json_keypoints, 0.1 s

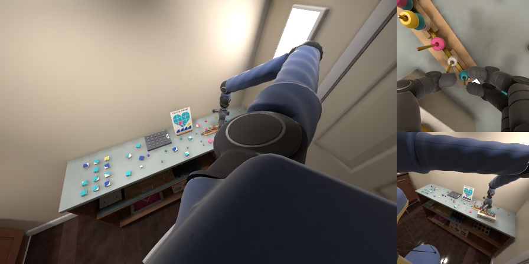R 362 -886 40, 0 0 -100, 30 -96 0, 16, tips 0 -21 159, 15 17 160, -15 17 160. Base. Head -58 48. Camera 94 -80 877, 35 -57 -75, -85 -52 0
{"arm": {"points": [362.0, -886.2, 159.7, 356.4, -869.2, 39.8, 366.9, -903.2, 39.7], "thumb": [0.0, -21.2, 158.8], "index": [15.2, 16.9, 160.3], "middle": [-15.2, 16.9, 160.2]}, "base": [0.0, 0.0, 0.000], "head": [-1.021, 0.837]}

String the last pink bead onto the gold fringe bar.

{"arm": {"points": [370.6, -886.1, 192.5, 363.3, -863.8, 72.6, 376.8, -907.8, 72.4], "thumb": [0.0, -25.7, 158.7], "index": [15.2, 23.0, 160.3], "middle": [-15.2, 23.7, 160.3]}}
